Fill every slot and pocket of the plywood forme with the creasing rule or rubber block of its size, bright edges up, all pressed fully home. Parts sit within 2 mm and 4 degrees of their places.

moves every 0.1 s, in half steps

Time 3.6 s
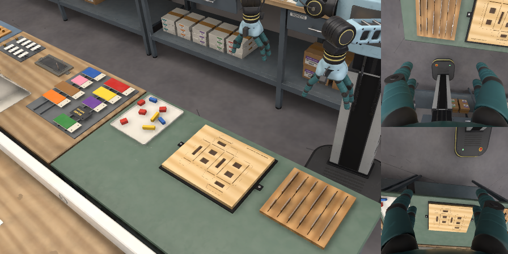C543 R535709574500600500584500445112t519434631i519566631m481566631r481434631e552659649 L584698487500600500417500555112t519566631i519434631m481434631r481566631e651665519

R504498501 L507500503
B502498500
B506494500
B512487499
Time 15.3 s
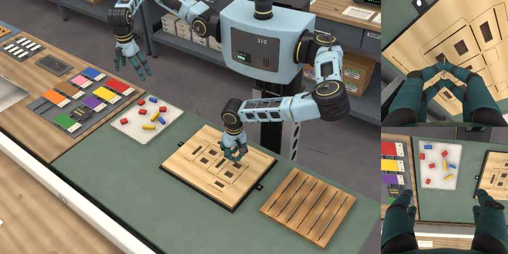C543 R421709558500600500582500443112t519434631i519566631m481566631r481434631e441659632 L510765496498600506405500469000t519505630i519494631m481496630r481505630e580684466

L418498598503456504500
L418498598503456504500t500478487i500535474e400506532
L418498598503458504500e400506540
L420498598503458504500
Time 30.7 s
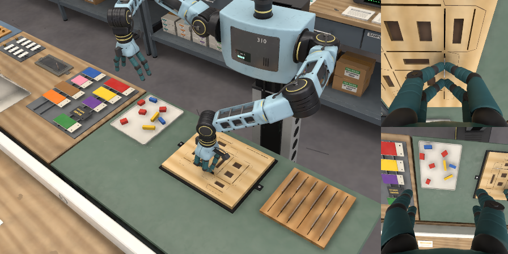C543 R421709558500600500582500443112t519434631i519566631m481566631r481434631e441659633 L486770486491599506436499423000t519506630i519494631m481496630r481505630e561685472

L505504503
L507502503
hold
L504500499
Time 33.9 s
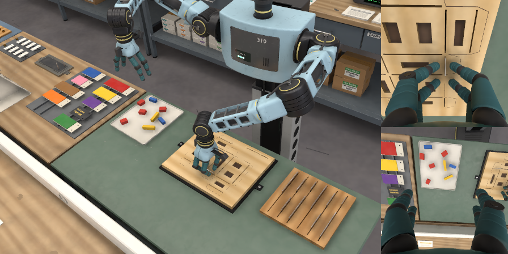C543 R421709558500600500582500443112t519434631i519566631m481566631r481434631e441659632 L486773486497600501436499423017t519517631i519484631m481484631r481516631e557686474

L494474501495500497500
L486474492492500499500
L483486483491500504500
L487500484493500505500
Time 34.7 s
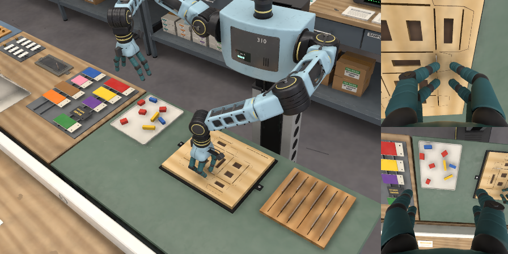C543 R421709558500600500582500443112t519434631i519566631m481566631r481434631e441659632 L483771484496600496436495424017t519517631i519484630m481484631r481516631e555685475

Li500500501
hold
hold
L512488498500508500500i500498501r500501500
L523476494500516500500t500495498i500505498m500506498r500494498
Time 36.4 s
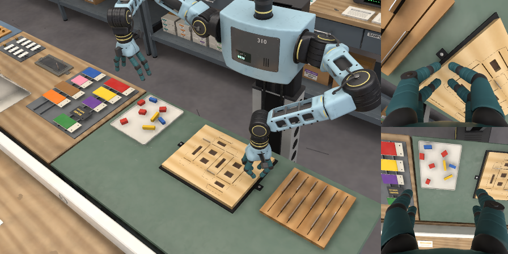C543 R421709558500600500582500443112t519434631i519566631m481566631r481434631e441659632 L532766474496600499400496491012t519514631i519486631m481486631r481514631e603678466

L614502480501546496500e622542533
L614500478501546496500
L614502478499546496500
L614500478499548496500
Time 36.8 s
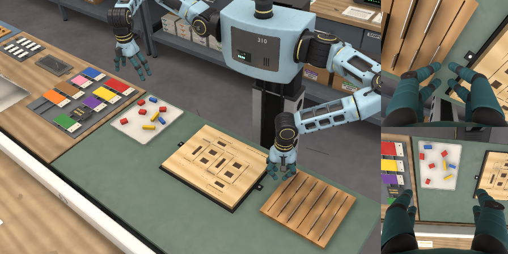C543 R421709558500600500582500443112t519434631i519566631m481566631r481434631e441659632 L552766469497600500402497519012t519514631i519486631m481486631r481514631e625685473

L614502480499548496500
L612500480499546496500
L600500482499546496500
L583502485497544496500
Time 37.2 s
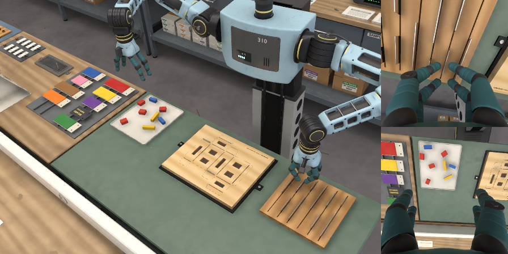C543 R422709558500600500582500443112t519434631i519566631m481566631r481434631e441659632 L571766466498600500411498546012t519514631i519486631m481486631r481514631e642690487

L559506489497540496500
L539510493500532498500
L522508498500520498500
L510504500
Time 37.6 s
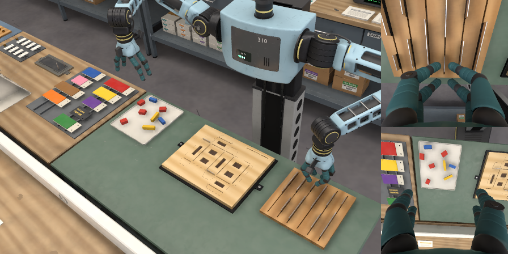C543 R422709558500600500582500443112t519434631i519566631m481566631r481434631e441659632 L579768464499600500423499563012t519514631i519486631m481486631r481514631e647692493

hold
hold
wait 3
L498498502
hold
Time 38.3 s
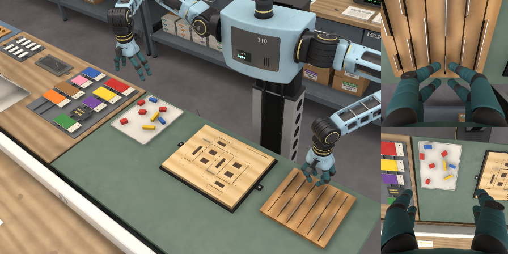C543 R422709558500600500582500443112t519434631i519566631m481566631r481434631e441659632 L579768464499600500423500564012t519514631i519486631m481486631r481514631e647692493

hold
hold
L503514504
L503528506
L503536506
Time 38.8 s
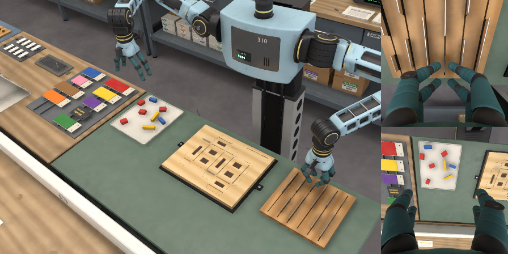C543 R422709558500600500582500443112t519434631i519566631m481566631r481434631e441659632 L579770464499600500423500564012t519514631i519486631m481486631r481514631e647692493

L503532504
L503522504
hold
hold
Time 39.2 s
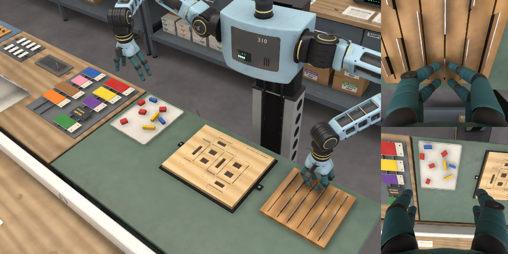C543 R422709558500600500582500443112t519434631i519566631m481566631r481434631e441659632 L579774465499600500423500564012t519514631i519486631m481486631r481514631e646692491

hold
Lt500496500i500505500m500506500r500495500
hold
Lt500496500m500506500r500495500
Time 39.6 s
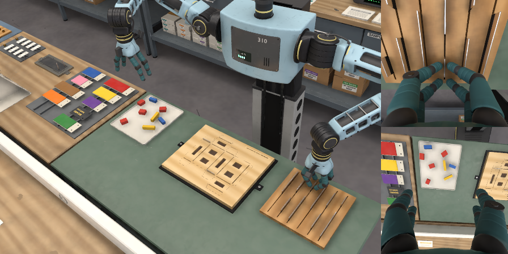C543 R422709558500600500582500443112t519434631i519566631m481566631r481434631e441659632 L579774465499600500423500564006t519511631i519489631m481490631r481511631e646692492

Lt500496500i500505500m500506500r500495500
Lt500496500i500505500m500505500r500495500
Lt500496500i500505500r500495500
Lt500499500i500501500m500502499r500498499
Lt500492496i500514493m500515492r500486493
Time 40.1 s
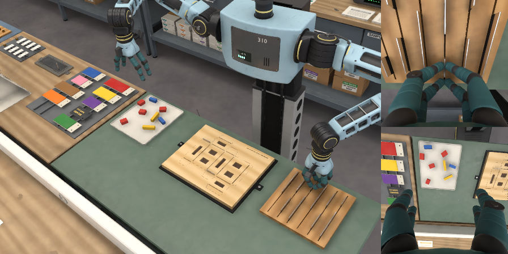C543 R422709558500600500582500443112t519434631i519566631m481566631r481434631e441659632 L579774465499600500423500564000t519508631i519492632m481493632r481507632e646692492

Lt500484490i500526483m500527482r500474483
Lt500478486i500533476m500534475r500467476
hold
Lt500480488
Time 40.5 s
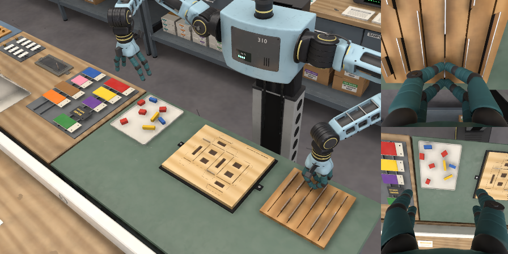C543 R422709558500600500582500443112t519434631i519566631m481566631r481434631e441659632 L579774465499600500423500564000t519506630i519494630m481496630r481505631e646692492

L500496502
L500484502
L498470502500498500500
L491460506500490500500
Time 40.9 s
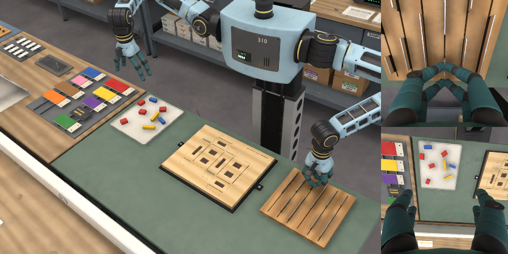C543 R422709558500600500582500443112t519434631i519566631m481566631r481434631e441659632 L579771465499600500423500564000t519506630i519495630m481496630r481505631e646692492

L480458514502478498500
L458464526502464498500
L437474536504454497500
L417486547504448499500
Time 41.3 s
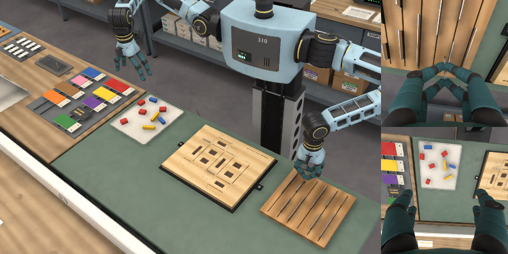C543 R422708558500600500582500443112t519434631i519566631m481566631r481434631e441659632 L571765469501600501411500545000t519506630i519495630m481496630r481505631e643690488

L402494556504444499500
L395498561504444499500
L392498564504444501500
L392498564504444501500
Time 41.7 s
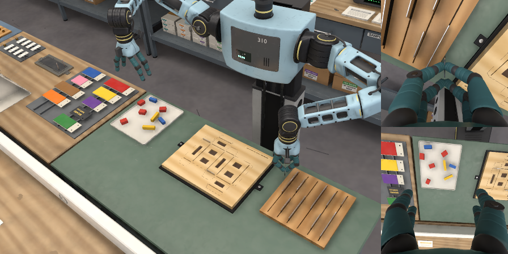C543 R421709558500600500582500443112t519434631i519566631m481566631r481434631e441659632 L552765480501600503401500513000t519506630i519494630m481496630r481505631e627687475

L392498564505442503500
L394498564505442503500
L394500564505444503500
L393500562505444503500
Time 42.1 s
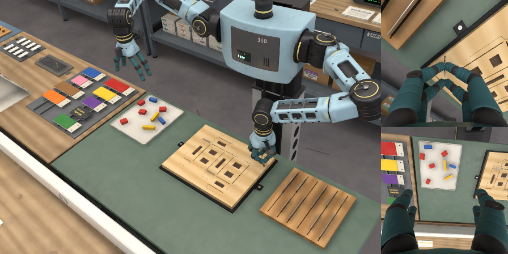C543 R421709558500600500582500443112t519434631i519566631m481566631r481434631e441659632 L533765491499600505402500478000t519506630i519494630m481496630r481505631e606687466

L391500562505444503500
L392498564505442503500e381508495
L395498561505444505500
L408498555503444506500
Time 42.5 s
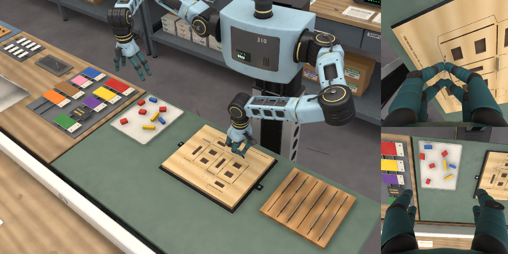C543 R421709558500600500582500443112t519434631i519566631m481566631r481434631e441659632 L514765502496600507416501446000t519506629i519494630m481496630r481505631e585689465

L423500546503444506500
L447506532503452506500
L465512520503462504500
L483510509501476504500
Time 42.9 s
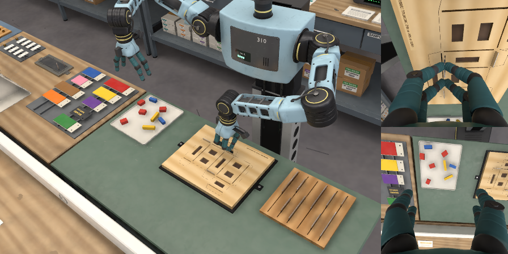C543 R421709558500600500582500443112t519434631i519566631m481566631r481434631e441659632 L505766508493599507434500425000t519506629i519494630m481496630r481505631e574691467

hold
hold
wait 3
L504500499
hold
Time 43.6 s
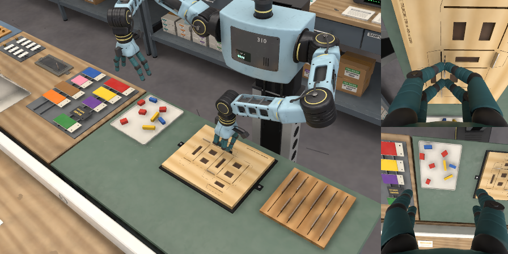C543 R421709558500600500582500443112t519434631i519566631m481566631r481434631e441659632 L504767508491599506436499423000t519506629i519494630m481496630r481505631e573692467

L504500499
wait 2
L504500501
L505504503500502500500
L507508505
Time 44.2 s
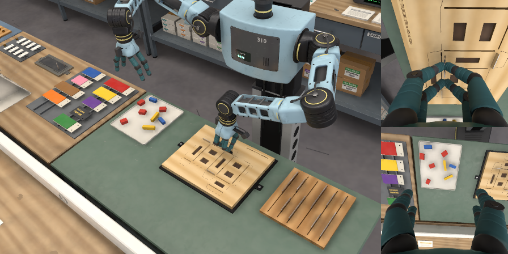C543 R421709558500600500582500443112t519434631i519566631m481566631r481434631e441659632 L504767508492599507436500424000t519506629i519494630m481496630r481505631e573692467

L507510507t500481489i500532476
L508510509
L507510507500502500500
L505510505
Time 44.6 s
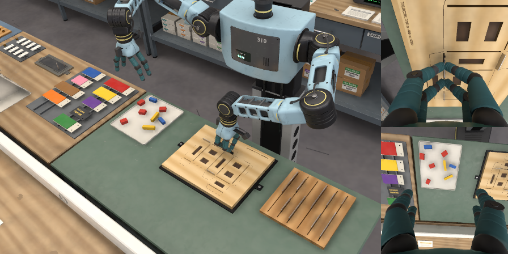C543 R421709558500600500582500443112t519434631i519566631m481566631r481434631e441659632 L505769509492599507435500424000t519506630i519495630m481496630r481505631e573693467

L505508503
L505506505
L507502505
L507502503
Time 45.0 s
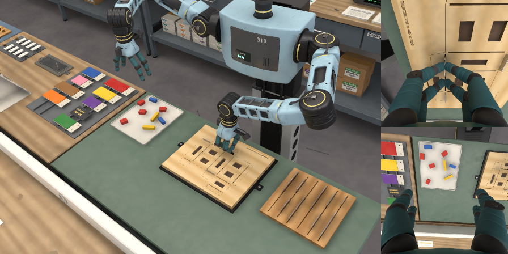C543 R421709558500600500582500443112t519434631i519566631m481566631r481434631e441659632 L506770510492599507435500424000t519506630i519495630m481496630r481505631e573694467

L504502499
L501502496
L501500496
L504500497
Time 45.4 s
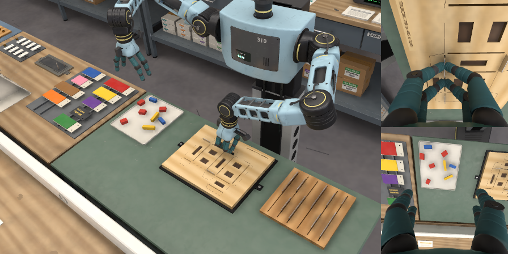C543 R421709558500600500582500443112t519434631i519566631m481566631r481434631e441659632 L506771509492599507435500424000t519506630i519495630m481496630r481505631e573694467

L506502499
L504504499498500498500
L502506502495500495500
L500508502492500491500
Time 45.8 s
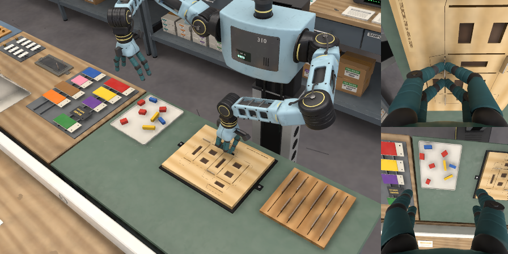C543 R421709558500600500582500443112t519434631i519566631m481566631r481434631e441659632 L506772509494600505435500424000t519506630i519495630m481496630r481505631e572694468

L501510504490500490500
hold
hold
L502500500
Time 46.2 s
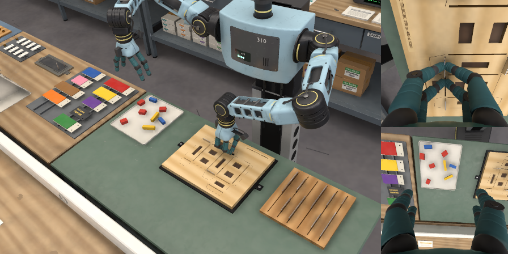C543 R421709558500600500582500443112t519434631i519566631m481566631r481434631e441659632 L506773509498600501435500424000t519506630i519495630m481496630r481505631e568694469

hold
hold
Lt500486493i500524484m500524485r500476485
Lt500496498i500508496m500508496r500493496
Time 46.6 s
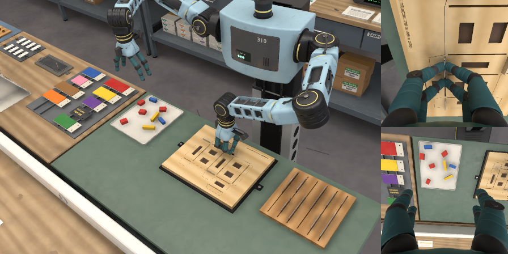C543 R421709558500600500582500443112t519434631i519566631m481566631r481434631e441659632 L506773509498600501435500424000t519506630i519494630m481496631r481506631e568694469

Lt500501500i500499500m500499500r500501500
Lt500503500i500497500m500497500r500503500
Lt500505500i500494500m500494500r500506500
Lt500509501i500491500m500491500r500508500
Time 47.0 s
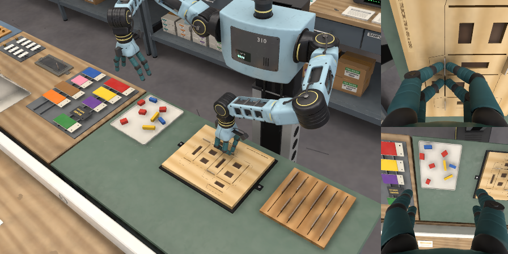C543 R421709558500600500582500443112t519434631i519566631m481566631r481434631e441659632 L506773509498600501435499424005t519511630i519490631m481491631r481510631e568694469

hold
Lt500504501i500495500m500494500
hold
hold
L498484502498498498500
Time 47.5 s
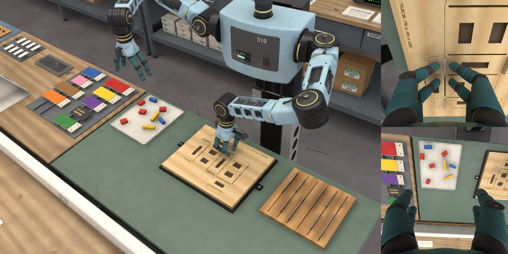C543 R421709558500600500582500443112t519434631i519566631m481566631r481434631e441659632 L506773509498600501435499424017t519516631i519484631m481484631r481516631e568694469

L492472499495496497500
L486474492492498499500
L483488483491498504500
L487502484493500505500
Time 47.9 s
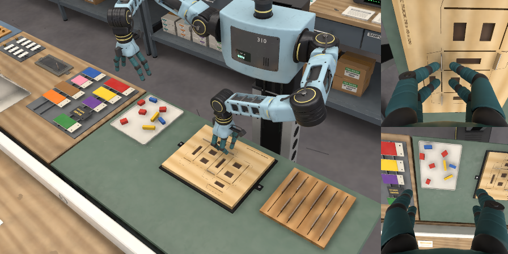C543 R421709559500600500582500443112t519434631i519566631m481566631r481434631e441659632 L503769508498600497436497423017t519516631i519483631m481484631r481516631e566692469

L496510491e498498500
L502514498e498500500
L502514500
L502510502
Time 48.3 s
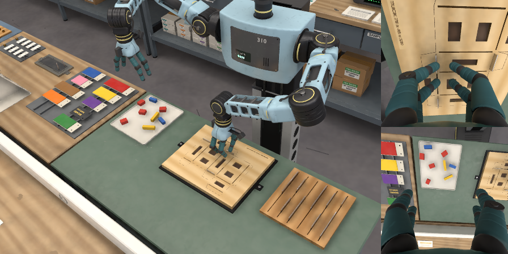C543 R421709558500600500582500443112t519434631i519566631m481566631r481434631e441659632 L502771507497600496436495423016t519516631i519484631m481484631r481516631e565692470

hold
Li500500501
L502504500
hold
L504502499t500499500i500499501m500501500r500499500
L511490494500508502500t500496499i500505499m500506498r500493498
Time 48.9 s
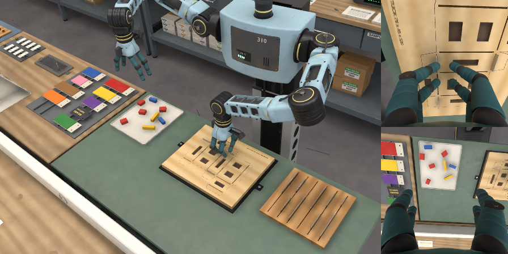C543 R421709559500600500582500443112t519434631i519566631m481566631r481434631e441659632 L502772507497600496436495423016t519516631i519484630m481484631r481516631e565692470

L524476486500516502500t500491497i500512496m500514495r500486495
L546468473500530500500t500488495i500518493m500518492r500481492
L570470461500538500500t500502501i500498501m500496501r500504501
L592480449502544498500m500492503
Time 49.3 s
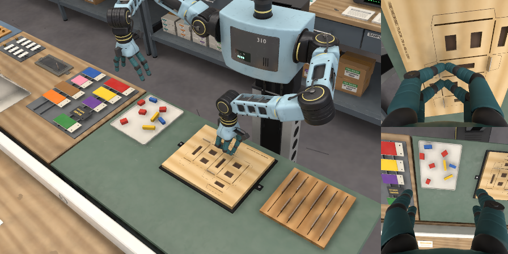C543 R421709558500600500582500443112t519434631i519566631m481566631r481434631e441659632 L509767503496600497425495434000t519508628i519494627m481493628r481506628e574689467

L605490439502546498500r500508503
L612498435502546498500m500496502
L614500433500546498500i500498501e633482505
L616502434499546496500
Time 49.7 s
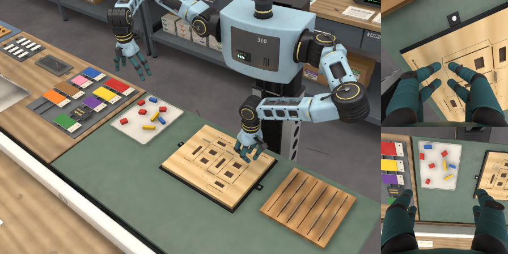C543 R421709558500600500582500443112t519434631i519566631m481566631r481434631e441659633 L527766491495600498410495457012t519514631i519486631m481486631r481514631e597686465

L616500433499546496500
L616500434499546496500
L618500432499548496500
L618502434499548496500
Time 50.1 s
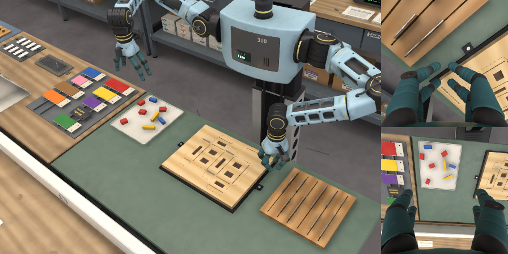C543 R421709558500600500582500443112t519434631i519566631m481566631r481434631e441659632 L547766479496600499401496484013t519514631i519485631m481486631r481514631e621686471

L616502433499546496500
L616502433499546496500
L616500433499546496500
L616500433499546496500
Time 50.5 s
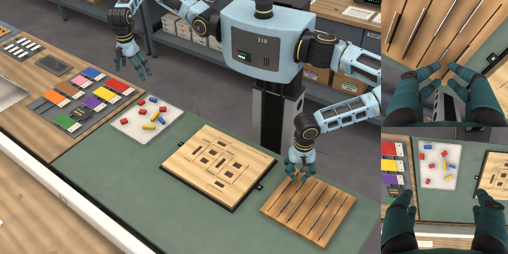C543 R422709558500600500582500443112t519434631i519566631m481566631r481434631e441659632 L567766467497600500401497513013t519514631i519485631m481486631r481514631e640689485

L616500433499546496500
L616500433499546496500
L614500435497546496500e537518558
L602500443497546496500
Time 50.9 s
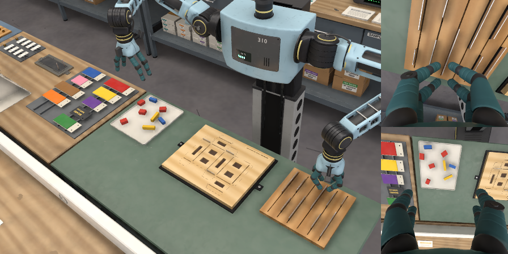C543 R422709558500600500582500443112t519434631i519566631m481566631r481434631e441659632 L587766455498600501408498540013t519514631i519485631m481486631r481514631e649692496

L585502452498546498500
L561506465500540498500
L540510476500532498500
L520508488
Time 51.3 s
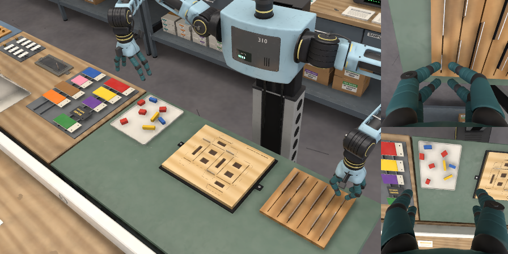C543 R422708558500600500582500443112t519434631i519566631m481566631r481434631e441659632 L599767448499600501421499561013t519514631i519485631m481486631r481514631e651693500

L509502496498508498500
hold
hold
hold
